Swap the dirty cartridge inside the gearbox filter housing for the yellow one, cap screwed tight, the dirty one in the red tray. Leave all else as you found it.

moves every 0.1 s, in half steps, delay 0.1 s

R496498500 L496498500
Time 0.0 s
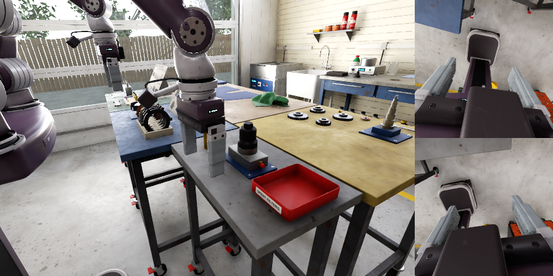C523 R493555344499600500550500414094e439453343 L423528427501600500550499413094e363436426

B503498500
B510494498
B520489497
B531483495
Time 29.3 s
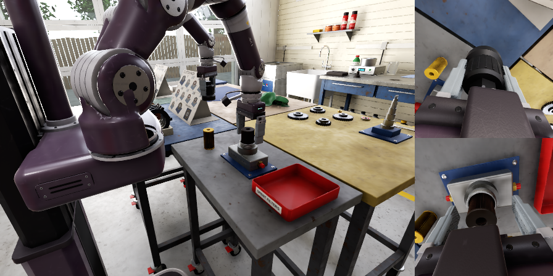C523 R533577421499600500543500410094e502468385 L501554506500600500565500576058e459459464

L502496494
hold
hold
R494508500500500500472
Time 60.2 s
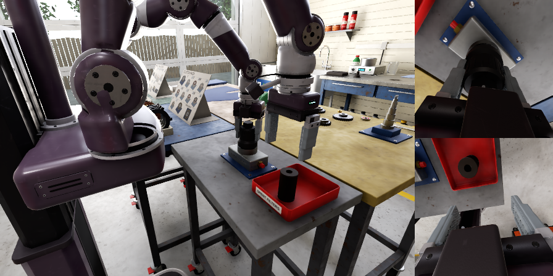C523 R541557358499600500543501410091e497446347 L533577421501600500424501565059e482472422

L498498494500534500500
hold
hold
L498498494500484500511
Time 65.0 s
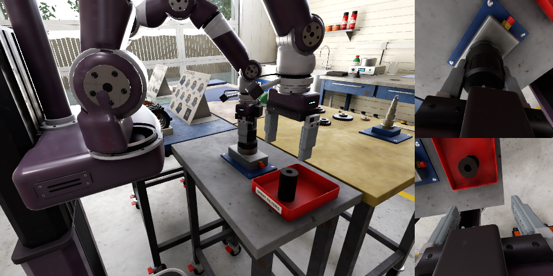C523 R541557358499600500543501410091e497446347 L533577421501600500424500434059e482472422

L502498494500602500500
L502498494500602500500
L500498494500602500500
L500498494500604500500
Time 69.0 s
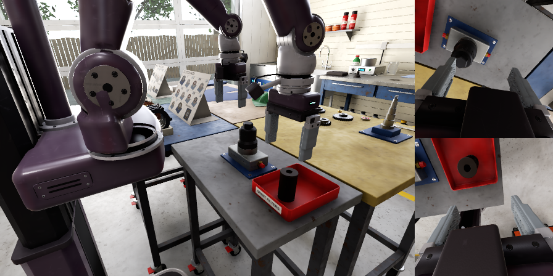C523 R541557358499600500543501410091e497446347 L518546426501600500435500576094e461449425

hold
hold
hold
hold
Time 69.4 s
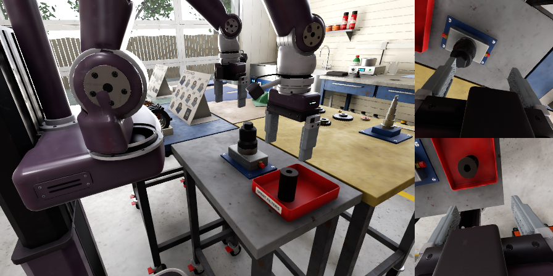C523 R541557358499600500543501410091e497446347 L518546426501600500435500576094e461449425

hold
hold
hold
hold
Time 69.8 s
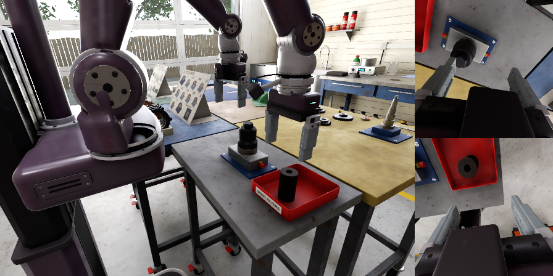C523 R541557358499600500543501410091e497446347 L518546426501600500435500576094e461449425

done
